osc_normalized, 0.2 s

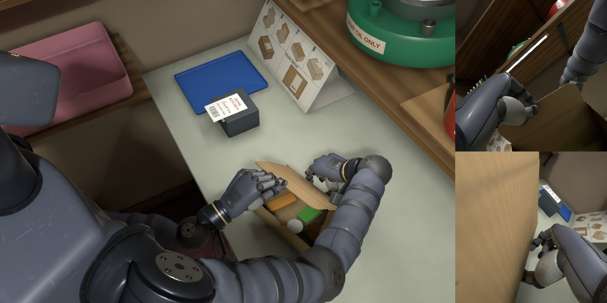R 607 -159 65, 3 13 -99, 17 98 14, 24, tips 15 19 124, 15 74 126, 6 43 74, -10 40 66, -22 40 60. L 464 -135 226, 85 -35 -38, -35 14 -93, 0, tips 16 -44 123, 16 -55 125, 7 -45 63, -10 -43 56, -22 -42 51. Base. Camera -7 -452 1064, 45 44 -78, 61 -79 -10

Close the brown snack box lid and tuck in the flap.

[0.000, 0.000, 0.000, 0.000, 0.000, 0.000, 0.49, 0.000, 0.000, 0.000, 0.000, 0.000, 0.000, 0.000, 0.000, 0.000, 0.000, 0.000, 0.000, 0.000, 0.000, 0.000, -0.012, 0.001, -0.030, -0.066, -0.148, 0.002, 1.00, 0.000, 0.000, 0.000, 0.000, 0.000, 0.000, 0.000, 0.000, 0.000, 0.000, 0.000, 0.000, 0.000, 0.000, 0.000, 0.000, 0.000, 0.000]
